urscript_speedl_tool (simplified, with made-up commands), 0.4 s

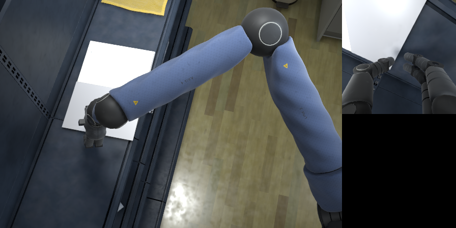R -282 1278 462, -31 94 14, 14 19 -97, 23, tips 0 -23 177, 15 22 178, -15 22 178. Camera 1687, -1 93 38, 100 1 0

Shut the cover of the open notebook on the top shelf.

speedl(in_tool([0.018, 0.009, 0.065, 0.00, 0.00, 0.00]), a=5)
rq_move(216)
set_thumb([0.000, 0.000, 0.000])
set_index([0.000, 0.000, 0.000])
set_middle([0.000, 0.000, 0.000])
